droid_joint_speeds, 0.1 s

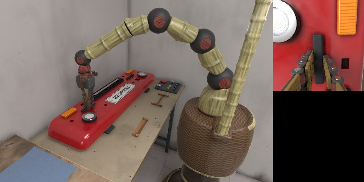R joints -23 35 23 65 0 57 -68, 688 275 917, -1 0 -100, 100 0 -1, 19. Torso joints 192. Base. Camera 69 958 1471, 37 -81 -46, -90 -43 3

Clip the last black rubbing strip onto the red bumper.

[0.00, 0.00, 0.00, 0.00, 0.00, 0.00, 0.00, 0.77, 0.000, 0.000, 0.000, 0.00]
